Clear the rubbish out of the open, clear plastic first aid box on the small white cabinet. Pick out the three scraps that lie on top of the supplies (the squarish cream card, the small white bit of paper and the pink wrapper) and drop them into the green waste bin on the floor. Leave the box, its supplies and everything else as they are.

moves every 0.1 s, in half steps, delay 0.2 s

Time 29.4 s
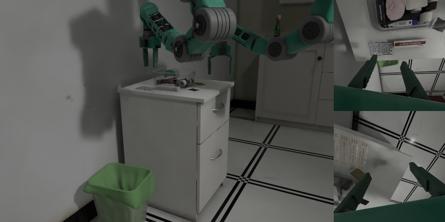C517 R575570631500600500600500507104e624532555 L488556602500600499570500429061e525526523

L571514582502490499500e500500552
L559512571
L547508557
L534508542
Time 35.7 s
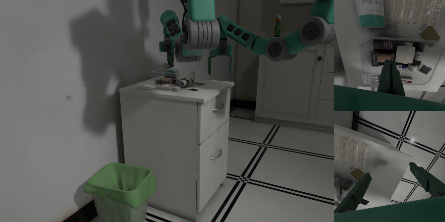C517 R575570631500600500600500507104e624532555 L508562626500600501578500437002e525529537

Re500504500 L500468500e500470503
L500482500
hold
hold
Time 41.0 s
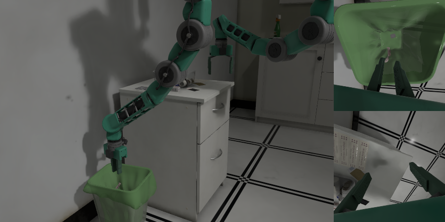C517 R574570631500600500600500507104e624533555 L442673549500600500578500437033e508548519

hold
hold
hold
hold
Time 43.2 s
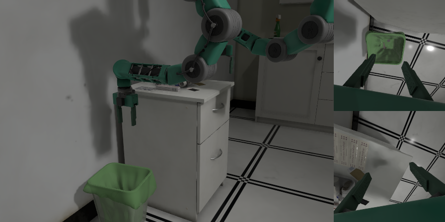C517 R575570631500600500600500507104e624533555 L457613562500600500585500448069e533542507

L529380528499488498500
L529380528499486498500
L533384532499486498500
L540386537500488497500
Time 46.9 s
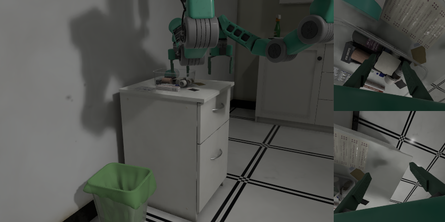C517 R574570631500600500600500507104e624533555 L521573624503600499598497480069e528532533

L500506500500500500460
L500502500
L500502500500500500460
L500500500500500500490
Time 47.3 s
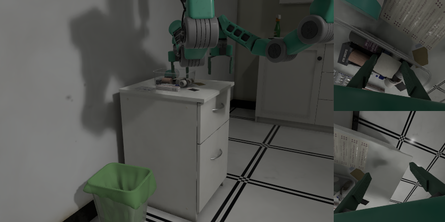C517 R574570631500600500600500507104e624533555 L521575624503600499598497480059e528533533

L500500500500500500460
L500500500500500500463
hold
hold
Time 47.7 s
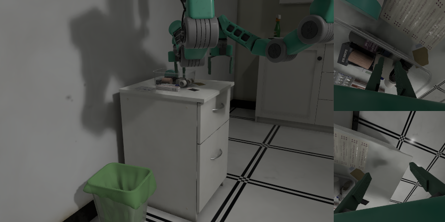C517 R575570631500600500600500507104e624533555 L521576624503600499598497480027e528533533

hold
hold
hold
hold
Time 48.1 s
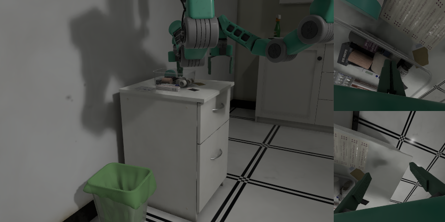C517 R575570631500600500600500507104e624533555 L521576624503600499598497480000e528533533

hold
hold
hold
hold
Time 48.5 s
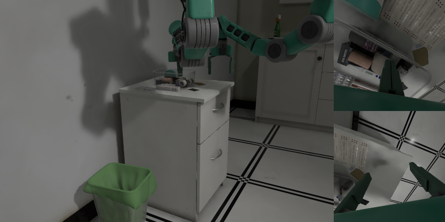C517 R575570631500600500600500507104e624533555 L521576624503600499598497480000e528533533

hold
L497494497504502510514
L493488492505504522500
L490482485507506533500
L490482479510506539500
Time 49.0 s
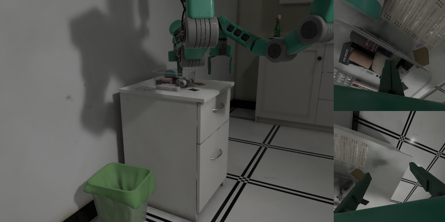C517 R574570631500600500600500507104e624533555 L520575624497600501598503479000e529533531

L492488472511508541500
L495496467510508539500
L496508471507506533500
L496514483507504526500
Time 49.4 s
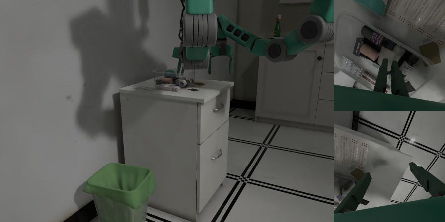C517 R575570631500600500600500507104e624533555 L519572619472596508593529476014e532535522

L496518493
L497514497
L500510497498500501500
hold
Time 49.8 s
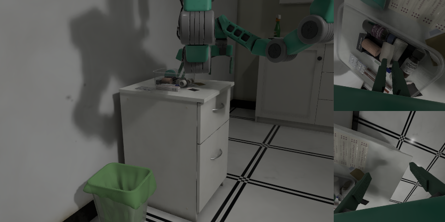C517 R575570631500600500600500507104e624533555 L518575616462592512588540475014e532537517

hold
hold
hold
L494500500
L492500499
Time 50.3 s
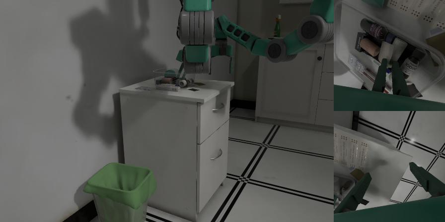C517 R575570631500600500600500507104e624533555 L518575616461591511588540475014e532537517

L489500499
L490500501
L490500501
L491498502
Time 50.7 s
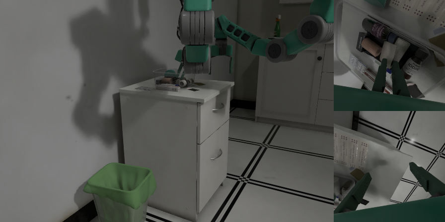C517 R574570631500600500600500507104e624533555 L517575616461592511588540475014e532537517

Re500502500 L491496502e499492498
L493496501
hold
hold
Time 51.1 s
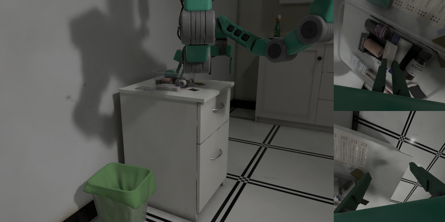C517 R575570631500600500600500507104e624533555 L515575616461592511588540475014e532536517

hold
L498500501500500500486
L497502503
hold
L498502501
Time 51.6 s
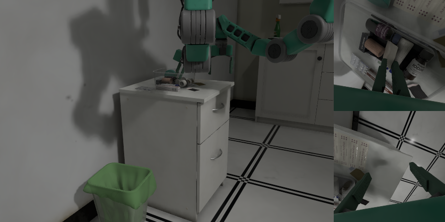C517 R575570631500600500600500507104e624533555 L515575616461592511588540475014e532536517

hold
L499502498
hold
L500502500
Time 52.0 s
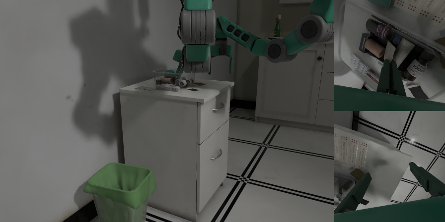C517 R575570631500600500600500507104e624533555 L514575617461592511588540475002e532536517

hold
hold
Re497510503 L502494499e500512500
L502488496e500510500
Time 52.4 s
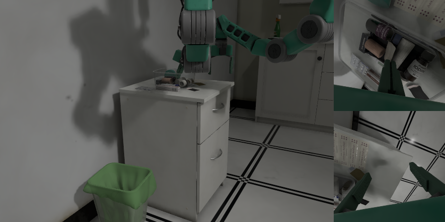C517 R575570631500600500600500507104e624533555 L514575617461592511588540475001e532536517

L502478496
L503470495
L503464495
L503456495
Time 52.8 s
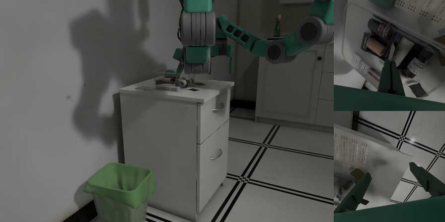C517 R574570631500600500600500507104e624535555 L515573616461592511588540475001e532538517

L502448496498500491500
L502446496496500483500
L500446497493500474500
L500448497489500469500
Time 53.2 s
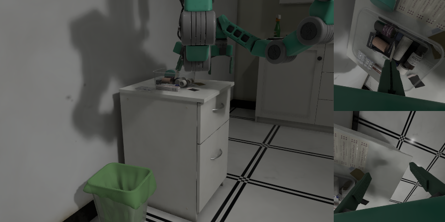C517 R575570631500600500600500507104e624535555 L515563615466594510590535474001e532534519

L503454497488500465500
L506460498490500464500
L506468498491500468500
L506472498492500472500
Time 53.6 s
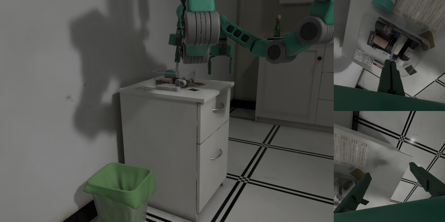C517 R575570631500600500600500507104e624535555 L516554614484599505595516473001e530529523

L503484497496500483500
L502492499498500491500
hold
hold
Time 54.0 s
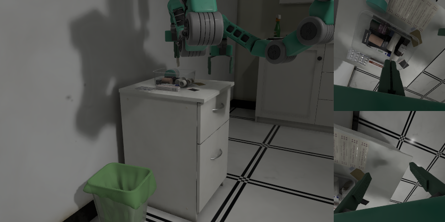C517 R574570631500600500600500507104e624535555 L516550614500600501596500472001e529522527

hold
L487502498
L474502494
L454502487
L439502481
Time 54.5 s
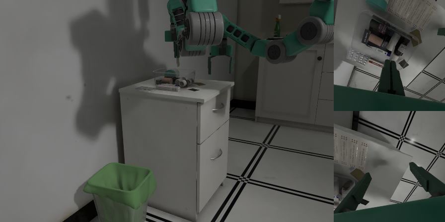C517 R575570631500600500600500507104e624535555 L516550614500600500596500472001e528522527

L419502477
L404504475
L391502472
L386502469
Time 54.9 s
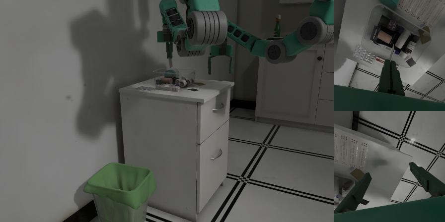C517 R575570631500600500600500507104e624535555 L503550610500600500596500472001e526522525

L385504467
L385506467
L385512465
L388520462
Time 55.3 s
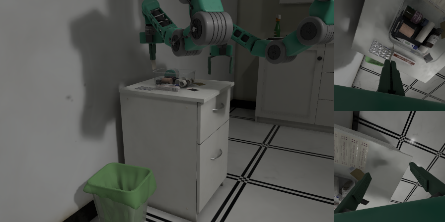C517 R574570631500600500600500507104e624535555 L481551604501600500596500472001e521521526

L394534460
L402548457e475514498
L415566454e484518490
L428582451
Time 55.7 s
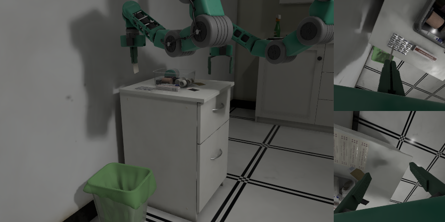C517 R574570631500600500600500507104e624535555 L459556596501600500596499472001e515523527

L447594451
L464602452
L479610455
L489612457
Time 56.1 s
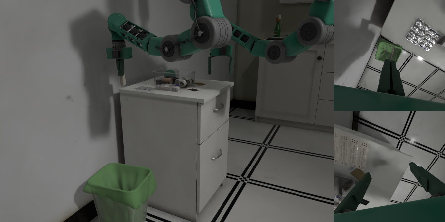C517 R574570631500600500600500507104e624535555 L446571587501600500596500472001e514529524

L495612457
L496614459
L499612459
L499614459
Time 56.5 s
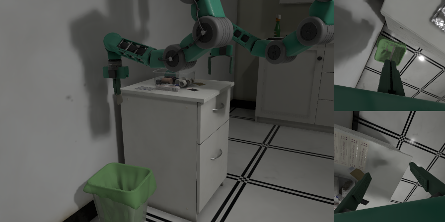C517 R575570631500600500600500507104e624535555 L444593579500600500596500472001e518537519

L499612459
L497612457
L497612457
L499610459
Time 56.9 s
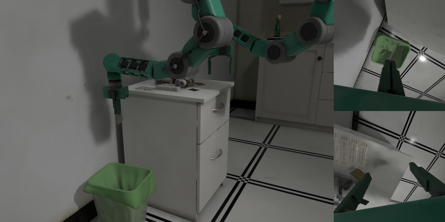C517 R575570631500600500600500507104e624535555 L444615571501600500596500472001e520542516

L499612459
L499614459
L497614457
L497610457
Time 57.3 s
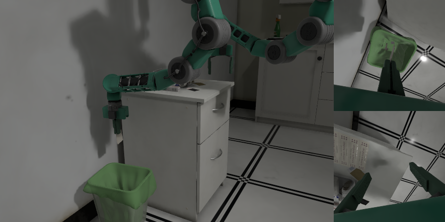C517 R575570631500600500600500507104e624535555 L443634564501600500596500472001e520545515

L497608460
L497602463
L498588467
L498570473
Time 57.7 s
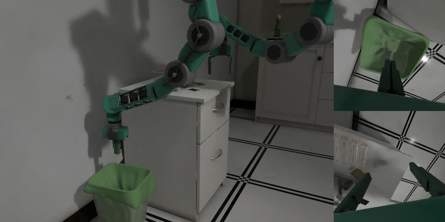C517 R575570631500600500600500507104e624535555 L443659555501600500596499472001e515549517

L499554480
L500538487
L499520493
hold
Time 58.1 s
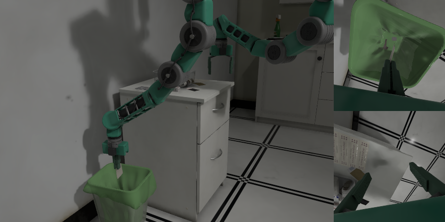C517 R575570631500600500600500507104e624535555 L443672550500600500596500472001e509549519

hold
hold
hold
L502500499500500500540
L500500500500500500540
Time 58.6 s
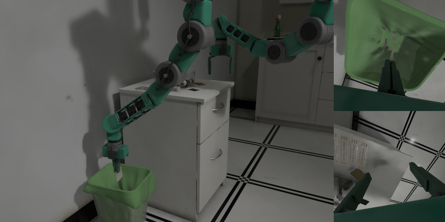C517 R575570631500600500600500507104e624535555 L443673549500600500596500472001e508549519

L500500500500500500540
L500500500500500500540
L500500500500500500540
L500500500500500500540
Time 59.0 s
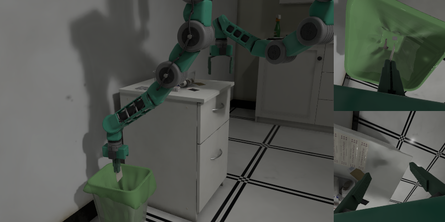C517 R575570631500600500600500507104e624535555 L443673549500600500596500472003e508549519

L500500500500500500540
L500500500500500500537
hold
hold
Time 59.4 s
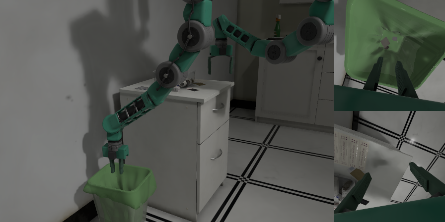C517 R575570631500600500600500507104e624535555 L443673549500600500596500472041e508549519

hold
hold
L500498500500500500540
L500488500500500500540
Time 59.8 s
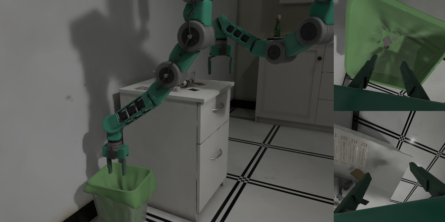C517 R575570631500600500600500507104e624535555 L443673549500600500596500472060e508549519

L500474500500500500540
L500454500
L502436499
L500416500
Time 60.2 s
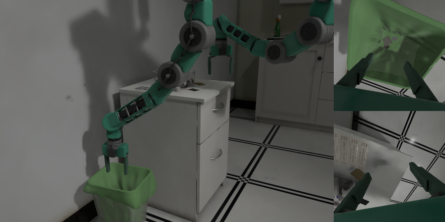C517 R574570631500600500600500507104e624535555 L443669549500600500596500472090e512549517

L500402500
Re500502500 L498394501e540482482
L500398500
L500408500
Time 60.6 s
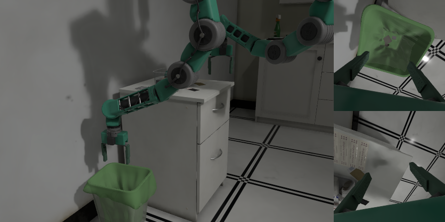C517 R575570631500600500600500507104e624535555 L443651549499600500596501472104e521548513

L500426500
L500446500
L500464500
L500482500
